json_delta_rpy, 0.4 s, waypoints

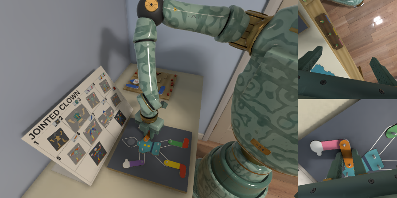R 397 -299 36, 0 0 -100, -42 91 0, 22. L 412 119 178, 0 0 -100, 0 100 0, 110. Base. Camera 596 7 603, -39 -61 -69, -85 53 1

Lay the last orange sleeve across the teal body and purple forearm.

{"right": {"position": {"x": -0.6, "y": -0.4, "z": 2.8}, "grip": 0.25}, "left": {"position": {"x": -0.1, "y": -0.1, "z": 0.0}}, "base": {"forward": 0.0, "left": 0.1, "turn_left": 0.0}}
